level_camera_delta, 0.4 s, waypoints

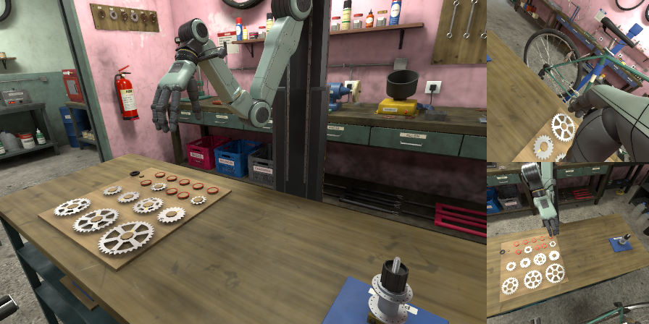R -174 157 742, 0 100 0, -40 0 -92, 115, tips 19 -13 148, 27 125 149, 5 126 150, -16 126 145. Base. Camera 450, -2 37 93, 100 5 0

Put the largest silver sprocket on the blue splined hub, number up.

R499499503500500500500 B511500519
